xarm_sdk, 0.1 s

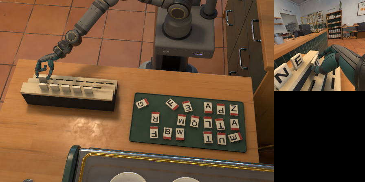R 424 -576 120, 84 -7 -54, -1 -99 13, 18, tips 13 18 105, 13 60 105, 6 38 53. Base. Camera 1171 -79 1334, -51 -6 -86, -10 99 -1
arm.set_servo_cartesian([424.0, -576.3, 119.9, 167.0, -56.2, 10.6])
arm.set_gripper_position(193)
arm.move_thumb(12.9, 18.1, 104.5)
arm.move_index(13.1, 59.9, 105.5)
arm.move_middle(5.6, 38.1, 53.3)
base.move(0.0, 0.0, 0.0)

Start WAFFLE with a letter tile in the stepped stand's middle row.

arm.set_servo_cartesian([424.2, -574.7, 116.4, 167.7, -55.5, 9.6])
arm.set_gripper_position(34)
arm.move_thumb(14.1, 28.3, 102.5)
arm.move_index(14.3, 50.1, 103.4)
arm.move_middle(5.6, 38.1, 53.2)
base.move(0.1, 0.1, 0.0)
